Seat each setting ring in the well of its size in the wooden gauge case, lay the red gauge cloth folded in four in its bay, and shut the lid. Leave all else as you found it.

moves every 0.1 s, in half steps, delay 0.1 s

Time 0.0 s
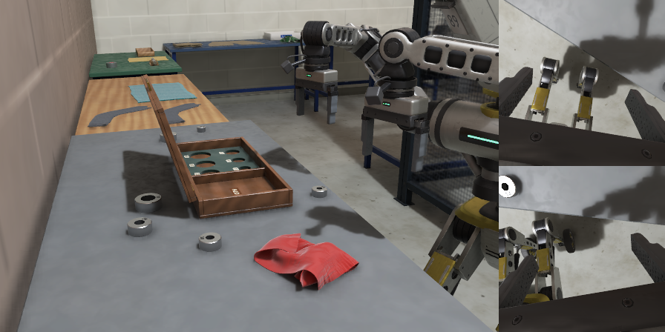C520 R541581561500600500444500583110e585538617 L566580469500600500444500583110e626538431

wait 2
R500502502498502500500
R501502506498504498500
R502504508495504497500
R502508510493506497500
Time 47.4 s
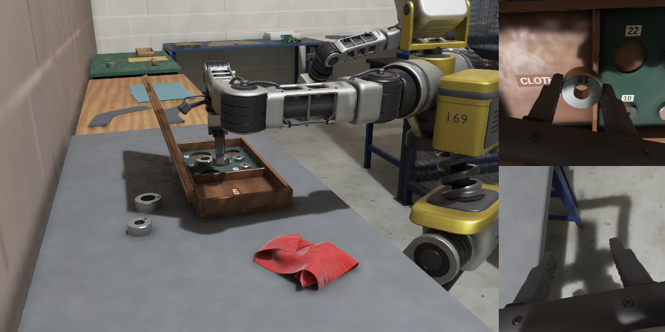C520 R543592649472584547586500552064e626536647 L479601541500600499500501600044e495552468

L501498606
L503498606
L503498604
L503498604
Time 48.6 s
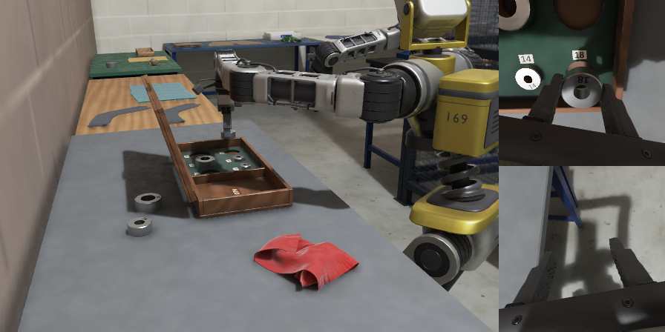C520 R543592649472584547586500552064e626536647 L481601599500600500500500600044e497551528

L500498500
hold
L502502500
L506514499
L510528500
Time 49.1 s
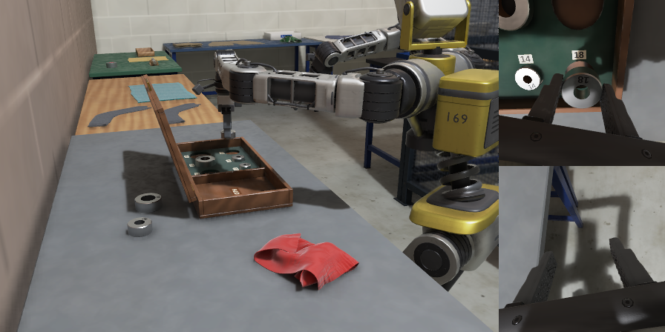C520 R543592649472584547586500552064e626536647 L481602599500600500500500600044e497551528

L513536501
L513538501
L508534498
L502524500
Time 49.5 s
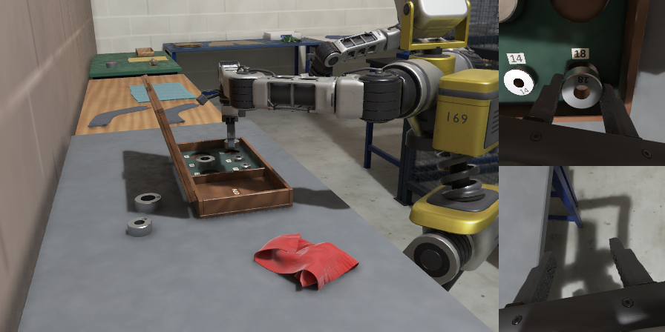C520 R543592649472584547586500552064e626536647 L484610599500600500500500600044e497554528

L500520500
L500518500
L500510500
L500502500
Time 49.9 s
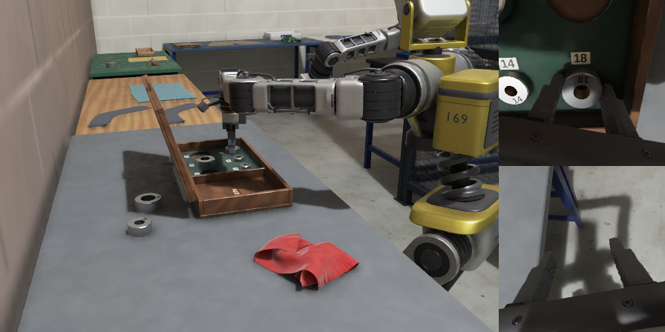C520 R543592649472584547586500552064e626536647 L484615599500600500500500600044e497557528

hold
hold
L500500500500500500510
L500500500500500500508
hold
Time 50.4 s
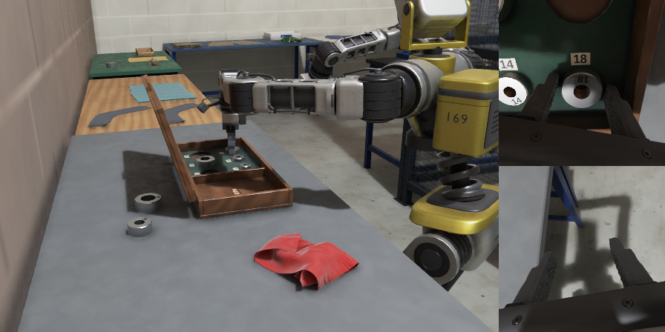C520 R543592649472584547586500552064e626536647 L484615599500600500500500600054e497557528

hold
L500486500
L500460500
L502438491502498500521
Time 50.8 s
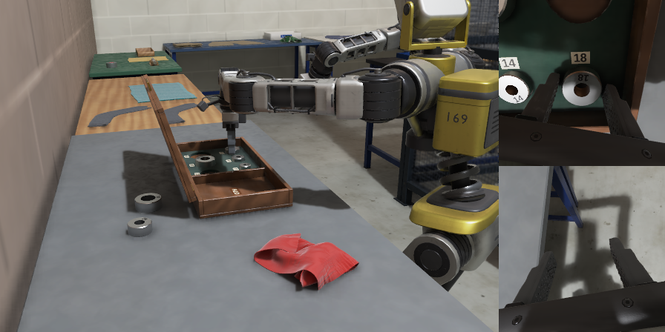C520 R543592649472584547586500552064e626536647 L484613599500600500500500600052e497557528

L504432472502494500500
L505448448502486498500
L507474419502480498500
L509490400503476497500e475490389
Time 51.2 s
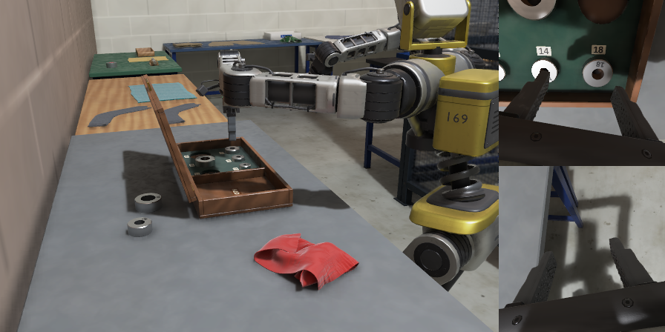C520 R543592649472584546585500552064e626536647 L485600590500600502492498600073e494551520

L509494393503474497500e483494387
L510496395503474497500
L510498395503474497500
L510498395503474497500
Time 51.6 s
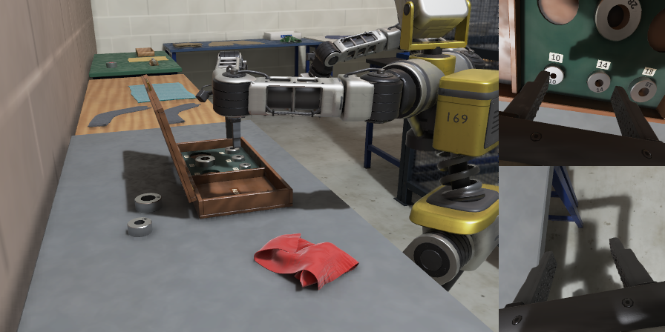C520 R543592649472584546586500552064e626536647 L487599567501600505473495596073e490550496

L510496395502476498500
L509496393502476498500
L509496393503474497500
L508494396503474497500
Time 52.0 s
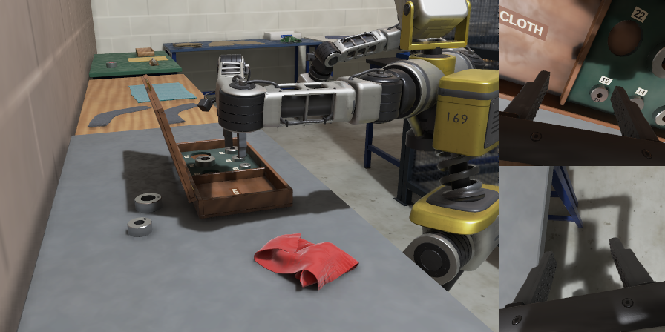C520 R543592649472584546585500552064e626536647 L488598544501600508455493589073e494552471

L508494396503474497500
L510496395503476497500
L510496395503476497500
L508496396502474498500
